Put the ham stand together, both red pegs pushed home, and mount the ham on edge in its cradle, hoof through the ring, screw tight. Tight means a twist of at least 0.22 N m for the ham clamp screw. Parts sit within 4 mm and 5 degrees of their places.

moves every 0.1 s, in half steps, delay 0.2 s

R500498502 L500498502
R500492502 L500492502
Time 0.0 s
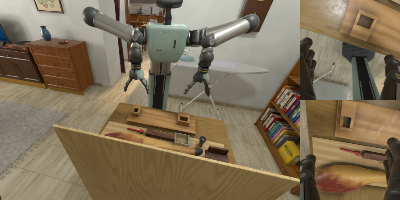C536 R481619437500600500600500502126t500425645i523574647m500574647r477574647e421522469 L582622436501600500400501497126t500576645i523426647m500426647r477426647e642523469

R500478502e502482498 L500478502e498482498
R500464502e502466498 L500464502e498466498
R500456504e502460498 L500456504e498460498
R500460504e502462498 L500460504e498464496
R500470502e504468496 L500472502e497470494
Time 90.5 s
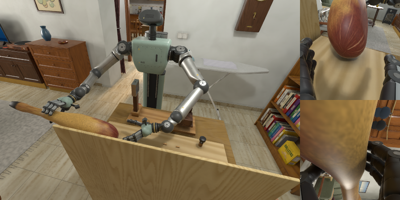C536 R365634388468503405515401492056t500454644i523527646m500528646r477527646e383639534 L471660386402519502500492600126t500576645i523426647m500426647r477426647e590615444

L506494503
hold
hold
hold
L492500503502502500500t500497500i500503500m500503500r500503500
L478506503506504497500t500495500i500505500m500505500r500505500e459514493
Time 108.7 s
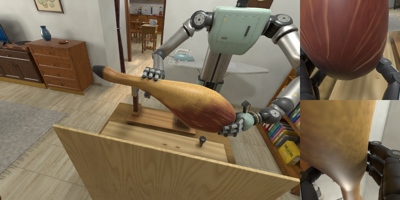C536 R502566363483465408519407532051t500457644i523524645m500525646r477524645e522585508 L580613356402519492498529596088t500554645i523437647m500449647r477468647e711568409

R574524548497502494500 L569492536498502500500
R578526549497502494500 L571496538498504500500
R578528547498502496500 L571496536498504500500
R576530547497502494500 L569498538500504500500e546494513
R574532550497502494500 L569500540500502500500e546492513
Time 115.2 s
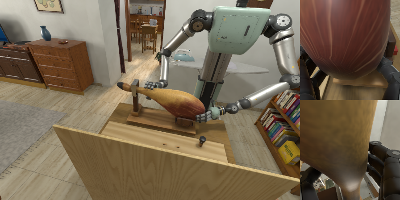C536 R502623437469465412510406534049t500458643i523524645m500525646r477524645e541591552 L585658421405531500511533594088t500555645i523439647m500450647r477470647e717591429

R500492504500500500500 L505484505502500502500
L506484503
L506484501502500500500e493498491
Le495498493
hold
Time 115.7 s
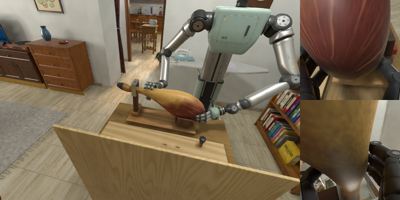C536 R502623437470465411510406534049t500459643i523524645m500525646r477524645e541592551 L585659421405531501512533594087t500555645i523439648m500450647r477470647e717591429

hold
R500490504
hold
R500490502 L504486504
R498490502 L504488504
L504490502
R500492504 L504492502
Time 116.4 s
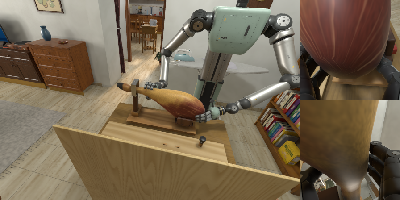C536 R502623437469465411510406534048t500459643i523524645m500525646r477524645e541592551 L585659421405532501512533594087t500555645i523439648m500451647r477470647e716591429

L506494501502498502500
R500494504 L506498503
L506498501
L506498501
R500494502 L506498501
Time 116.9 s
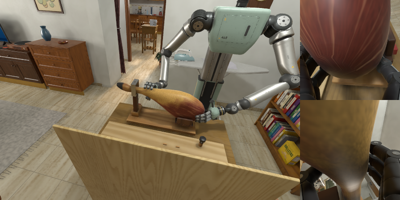C536 R501623437470465412510406534048t500460643i523524645m500525646r477524645e541592551 L584659421405531501512533594086t500554645i523439648m500451647r477470647e716591429

L506498501
hold
hold
R503500506t500513499i500495499m500495499r500496499 Lt500475498i500510502m500510500r500506498
R503500508t500499500i500499500m500499500r500499500 Lt500479499i500508501m500508500r500504499
Ri500501500m500501500r500501500 Lt500483500i500506501m500507500r500502499
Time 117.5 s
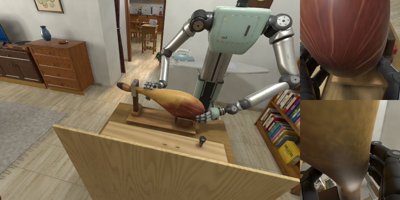C536 R501623437470465412510407534047t500461643i523525645m500526646r477524645e541592551 L585659421405531501512533594085t500553645i523439648m500451647r477471646e716591429

Lt500485500i500505501m500506500r500501500
Rt500501500i500501500m500501500r500502500 Lt500486500i500504501m500505500r500501500
Rt500501500i500502500m500502500 Lt500487500i500503501m500504500r500500499
Rt500497500i500505500m500505500r500505500 Lt500488500
Rt500492501i500514501m500514500r500513501 Lt500489500r500500499
R505502505t500487501i500518501m500517500r500518501 Lm500504500
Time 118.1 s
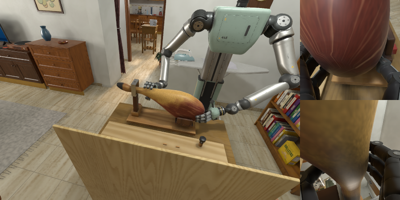C536 R501623437469465412510407534054t500457643i523528646m500529646r477527645e541592551 L585659421405531501511532594086t500553645i523438648m500450647r477470646e716591429

R507502511t500487501i500518501m500517500r500518501 Li500503500r500500501
R511506525t500490501i500514500m500513500r500515500 Lt500489500m500503500
R515510539t500495500m500508500
R520516552t500499500 Lt500490501r500501500
R523520562t500501500m500502500e519498522 Li500503501
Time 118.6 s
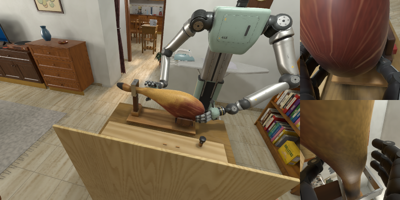C536 R502625441469465411510406534088t500443645i523549647m500549646r477549647e542592552 L585659421405531501511532594086t500553645i523438647m500450647r477469646e716591429

R522516552t500502500i500501500
R516510534t500502500
R508504517t500503500
Rt500502500
hold
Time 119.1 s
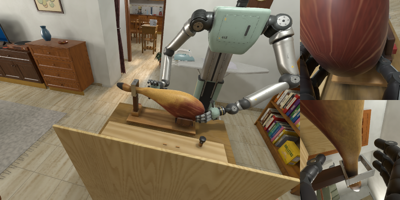C536 R507630453469465411509406533090t500444645i523552647m500552647r477552646e547592558 L585659421405531501511532594086t500553645i523438648m500449647r477469646e716591429

hold
hold
hold
R504498502
R506498499
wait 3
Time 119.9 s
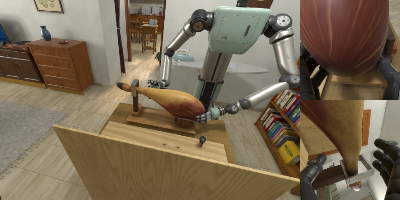C536 R507630453469465412510406534088t500446645i523552647m500552647r477552646e548592558 L585659421405531501511532594086t500553645i523438648m500449647r477469646e716591429

R517492504505494495500t500503500i500498500m500497500r500497500
R533486508511486489500t500507500i500494500m500494500r500493500
R558480513516474480500t500510500i500491500m500490500r500490500
R583474516523462471500t500511500i500489500m500489500r500489500 Lt500488499i500506500m500507500r500505499
R597470519526452469500i500489500m500490500r500495500
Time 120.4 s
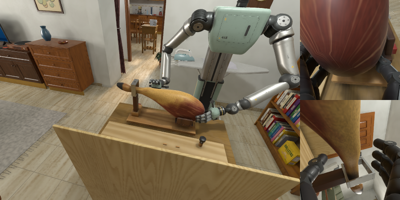C536 R512629454474472408501404529081t500449645i523548647m500548646r477547646e544587561 L585659421405531501511532594086t500553645i523438648m500449647r477469646e716591429

R603468518526448469500t500506500i500495500m500495500r500495500
R604468514525446469500t500506500i500496500m500496500r500496500e403386463
R606468510523442471500t500501500i500496500m500496500r500495500e400398425
R606466508517440474500t500509499i500492499m500492499r500491499e410416400
R605464502514440478500t500502500i500499500m500499500r500499500e430432400
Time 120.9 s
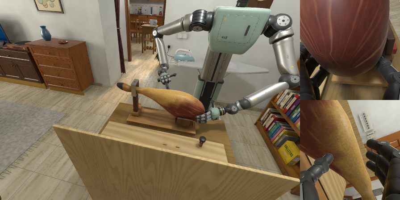C536 R540622458515499401467406496060t500460645i523537647m500537647r477538646e521557564 L585659421405531501511532594085t500552645i523439647m500450647r477471646e716591429

R600462494508440483500m500502500
R597462486503442488500
R591456471494446497500 Li500506501r500502500
R579452454487454508500
R563450434478468521500
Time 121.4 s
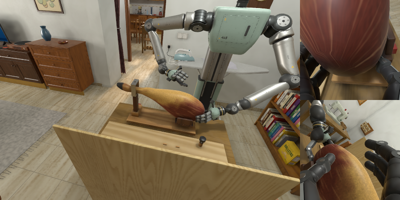C536 R568612457564501423462414467056t500462645i523535647m500536646r477536646e504540543 L585659421405531501511532594084t500552644i523439647m500450647r477471646e716592429

R544450416472482532500
R525452404471496542500
R510454400471506548500
R503458393474512555500
R499468393481514557500
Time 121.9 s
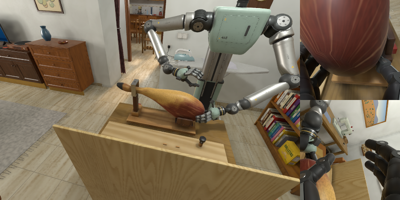C536 R582600437577506436493402481056t500462645i523535647m500536646r477536646e503542538 L585659421405531501511532594084t500552644i523439647m500450647r477471646e716592429

R505484405490508554500
R512500414500500550500
R518516427509490545500
R521534441515482543500
R527546453521478540500
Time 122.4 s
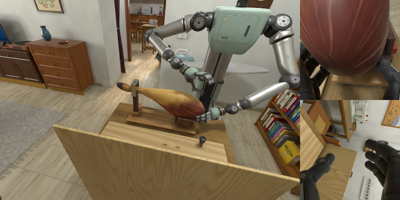C536 R583598412565534432539408491056t500462645i523536647m500536646r477536646e506556532 L585659421405531501511532594084t500552644i523439647m500450647r477471646e716592429

R527562455525474543500
R525580453526472549500
R522590449529472555500
R518592450529474557500
R516592450531476557500e577474332
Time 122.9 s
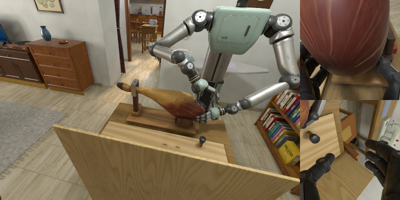C536 R589620396552576460579440489056t500462645i523536647m500536646r477536646e517572490 L585659421405531501511532594084t500552644i523439647m500450647r477471646e716592429

R514594452531480555500e587446335
R509586455530484551500e599436351
R505580459528488547500e621440365
R504562467523492538500e619450397
R503542477515494526500e602466429
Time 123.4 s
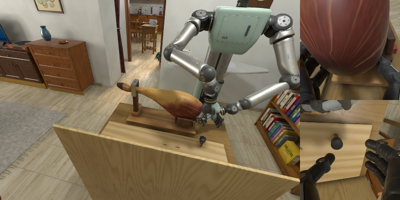C536 R590643384517598490598482495056t500462645i523536647m500536646r477536646e535563455 L585659421405531501511532594084t500552644i523439647m500450647r477471646e716591430

R501522490508498515500e566484464
hold
hold
hold
hold
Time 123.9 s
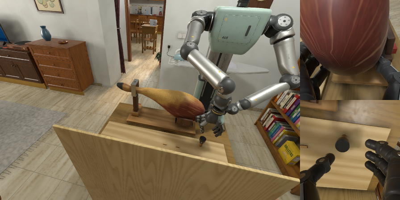C536 R589651379500600500600500497056t500462645i523536647m500536646r477536646e556556439 L585659421405531501511532594084t500552644i523439647m500451647r477472646e716591430

R502498502
R500500502t500502500i500498500m500498500r500498500
R496506502t500501500i500499500m500499500r500499500
R492514503t500509499i500496500m500496500r500496500
R486526504498500502500t500501500i500498500m500499500r500499500
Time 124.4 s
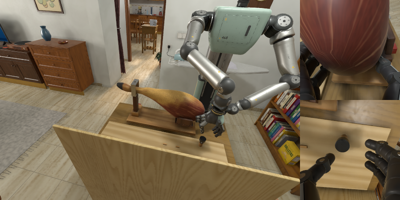C536 R589652379500600500600500497055t500463645i523535647m500535646r477535646e556556439 L585659421405531501511532594084t500552644i523439647m500451647r477472646e716591430

R482536504t500503500i500498500m500498500r500498500
R484540502t500512498i500493499m500493499r500493499
R488540503500500502500t500500501i500499500m500498500r500498500
R494532503t500498500
R498524504t500495501
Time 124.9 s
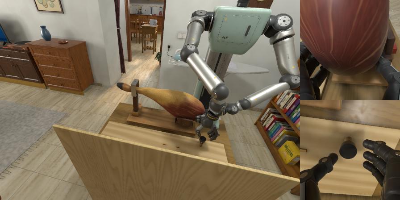C536 R585661379499600500600501497042t500471644i523530646m500531646r477531646e557559440 L585659421405531501511532594084t500552644i523439647m500451647r477472646e716591430

R500514504
R500506504r500501500
hold
hold
R500498502
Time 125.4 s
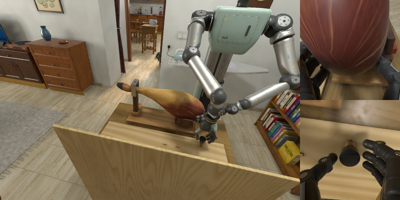C536 R585666379498600500600502497047t500467645i523532647m500531646r477531646e561562440 L585659421405531501511532594084t500552644i523439647m500451647r477472646e716591430

hold
Rt500502500i500498500m500498500r500498500
R500496504t500506500i500494500m500495500r500495500
Rt500509500i500491500m500492500r500491500
Rt500505500i500495500m500495500r500495500
R500496504t500505500i500495500m500496500r500495500
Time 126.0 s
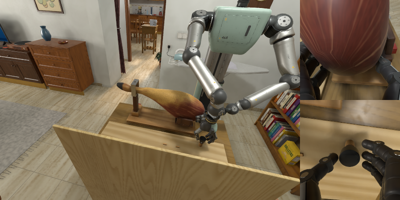C536 R585666379498600500600502497041t500470645i523528647m500529646r477529646e561562440 L585659421405531501511532594084t500552644i523439647m500451647r477472646e716591430

Rt500502500i500499500m500499500r500499500
Rt500511497i500494499m500495499r500495499
Rt500520492i500490497m500489497r500491497
Rt500526489i500487496m500485496r500487496
R500496502t500520491i500491497m500483495r500491497
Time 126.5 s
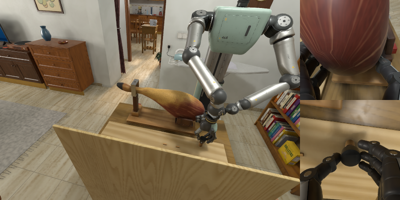C536 R585666379498600500600502497032t500476645i523521646m500526647r477522646e561562440 L585659421405531501511532594084t500552644i523439647m500451647r477472646e716591430

R502490504t500517494i500494499m500478494r500493499
R502478504t500514495i500497500m500484496r500497500
R500466504t500512496i500499499m500485496r500499500
R500454504t500509497i500501500m500487497r500501500
R500444502498496500500t500507498i500502500m500488497r500502500
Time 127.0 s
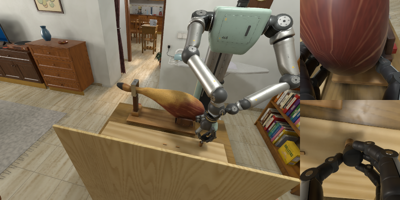C536 R585663379498600500600501497030t500480643i523514645m500528647r477515645e560561440 L585659421405531501511532594084t500552644i523439647m500451647r477472646e716591430

R500428498496482496500t500505499i500502501m500489498r500502501
R497414494491466493500t500504499r500502501
R497402490487448491500r500502501
R497388488481432490500t500504499i500501500m500490497
R494380487477426489500t500503499i500502500r500502500
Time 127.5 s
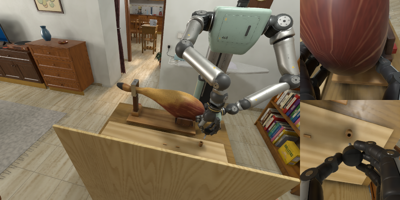C536 R585645377502600494599499515031t500479644i523516645m500528647r477517645e550554441 L585659421405531501511532594084t500552644i523439647m500451647r477472646e716591430

R495384491476428487500t500502500m500491498e437442530
R495378495472430485500m500491498e434440538
R494378503466434482500t500505499i500499500m500489497r500499500e429456551
R494380517459444475500t500507498
R490386535452456467500t500508498r500498500
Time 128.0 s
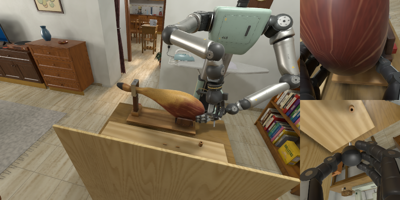C536 R584613374523595478567501575032t500477645i523518645m500526647r477519645e530538449 L585659421405531501511532594084t500552644i523439647m500451647r477472646e716591430

R483404560445470462500e405540650
R477420579441482459500t500506498m500492498e413546684
R465434593437486463500t500505498i500501500r500501500
R459442596434486472500t500503499i500502501m500493499
R451446598429482480500r500502501
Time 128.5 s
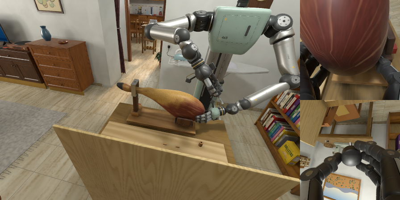C536 R581586388559564450544527586031t500477645i523516645m500526647r477518645e506540485 L585659421405531501511532594084t500552644i523439647m500451647r477472646e716591429

R445448595426478489500t500504499i500501500m500490498r500501500
R432452593425476499500t500505499i500499500
R424456590427474509500
R417462584434476518500
R409470579439476525500t500505499m500492498
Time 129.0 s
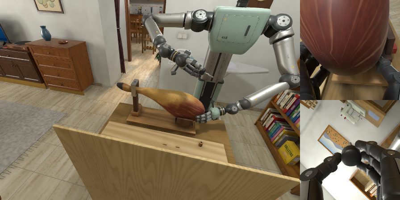C536 R564569416577515439529578556031t500477645i523517646m500526647r477519646e501527534 L585659421405531501511532594084t500552644i523439647m500451647r477472646e716591430

R402482572448478536500t500504499i500501500m500493498
R393492567457480547500e512468531
R390504555471480558500
R387514546483482564500
R399520534495486561500m500492498
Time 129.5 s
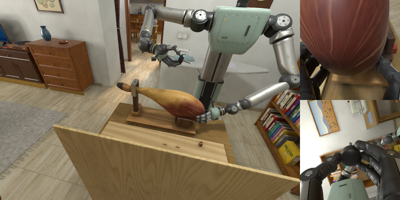C536 R539564433584518448491598519032t500477645i523518646m500526647r477519646e504517544 L585659421405531501511532594084t500552644i523439647m500451647r477472646e716591429

R410522525503488560500m500491498
R422526521509490557500t500505499e507424457
R425528517513490557500e513410442
R431528514517488554500m500492498e516414432
R427532513519486556500m500493498
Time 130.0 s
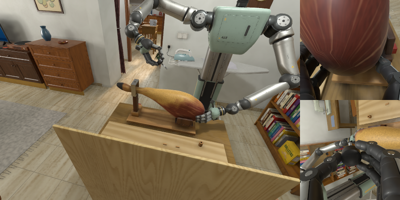C536 R513571441568560458439578513032t500476645i523518646m500526647r477519646e507501540 L585659421405531501511532594084t500552644i523439647m500451647r477472646e716591429

R419538510524484564500
R414542508530484569500t500504499
R418542508534484566500m500493499
R428538507531484557500t500503499e531470390
R448528506523488542500r500501501e520490417
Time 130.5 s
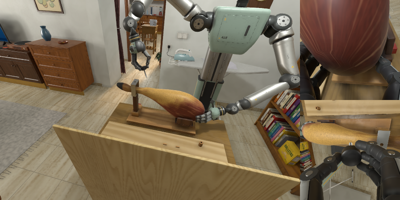C536 R490582444526595484405529513032t500477645i523518646m500526647r477519646e514478517 L585659421405531501511532594084t500552644i523439647m500451647r477472646e716591429

R469514508513496527500
R487504508506500513500i500501500m500494498
R499498506
Rm500494499
Rm500493499
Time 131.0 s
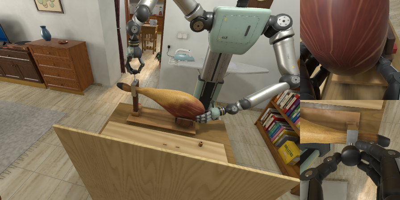C536 R479588444500600500400500508032t500476645i523518646m500525647r477520646e519473498 L585659421405531501511532594084t500552644i523439647m500451647r477472646e716591429

Rt500505498i500499500
R503500506
R503504508500500502500t500504499m500494498
R503508512m500492498
R503510512502500502500t500505499r500499500
